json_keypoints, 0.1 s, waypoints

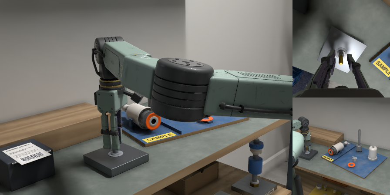R 769 44 66, 0 0 -100, 17 -99 0, 34. Camera 248 769 421, 48 -84 -26, -87 -49 -4
{"arm": {"points": [768.6, 44.3, 186.2, 764.6, 71.0, 66.3, 773.7, 17.8, 66.2]}}

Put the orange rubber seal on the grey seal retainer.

{"arm": {"points": [766.1, 33.8, 225.2, 758.5, 81.1, 105.6, 774.4, -11.5, 104.9]}}
